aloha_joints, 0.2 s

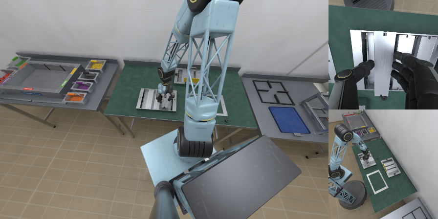R joints 29 27 20 134 -18 24 -53, 498 -81 80, -4 3 -100, 51 86 1, 46, tips 0 -35 176, 30 34 178, 0 33 178, -30 33 178. Torso joints 551. Base. Camera 1 173 836, 46 -23 -86, -44 -90 0
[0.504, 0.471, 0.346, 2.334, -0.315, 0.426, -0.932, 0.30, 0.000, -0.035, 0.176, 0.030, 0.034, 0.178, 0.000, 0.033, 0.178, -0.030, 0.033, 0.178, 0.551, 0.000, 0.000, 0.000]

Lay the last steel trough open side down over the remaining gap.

[0.499, 0.475, 0.345, 2.334, -0.316, 0.418, -0.928, 0.20, 0.000, -0.027, 0.174, 0.030, 0.029, 0.177, 0.000, 0.028, 0.177, -0.030, 0.028, 0.177, 0.551, 0.000, 0.000, 0.000]
